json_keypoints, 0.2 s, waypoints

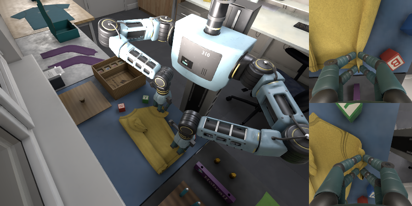R 274 -41 47, -6 1 -100, -99 11 6, 0, tips 18 -4 131, 19 12 131, -19 6 133, -19 -9 132. L 362 161 24, -7 1 -100, -99 12 7, 0, tips 18 0 131, 19 -15 130, -19 -12 130, -19 4 131. Base. Camera 690 259 716, -48 -41 -78, -69 73 4
{"right": {"points": [280.7, -42.2, 166.6, 283.4, -42.5, 46.2, 263.6, -40.3, 47.4], "thumb": [18.4, -3.7, 131.3], "index": [18.6, 12.1, 131.2], "middle": [-18.6, 6.3, 132.7], "ring": [-18.6, -9.4, 132.1]}, "left": {"points": [370.5, 160.3, 143.7, 352.3, 162.4, 24.7, 372.1, 160.1, 23.3], "thumb": [18.4, 0.4, 130.7], "index": [18.6, -15.5, 130.4], "middle": [-18.6, -12.5, 130.2], "ring": [-18.6, 4.1, 130.7]}, "base": [0.0, 0.0, 0.000]}

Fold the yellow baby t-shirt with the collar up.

{"right": {"points": [309.0, -46.0, 186.0, 302.7, -45.2, 65.8, 283.0, -43.0, 68.5], "thumb": [18.4, 17.4, 118.8], "index": [18.6, -19.3, 112.6], "middle": [-18.6, -28.0, 109.2], "ring": [-18.6, 23.9, 110.6]}, "left": {"points": [386.3, 158.8, 148.7, 358.6, 161.8, 31.6, 378.2, 159.5, 28.6], "thumb": [18.4, -18.9, 118.3], "index": [18.6, 13.7, 115.0], "middle": [-18.6, 15.7, 113.9], "ring": [-18.6, -24.9, 110.7]}, "base": [-0.2, 0.3, 0.000]}
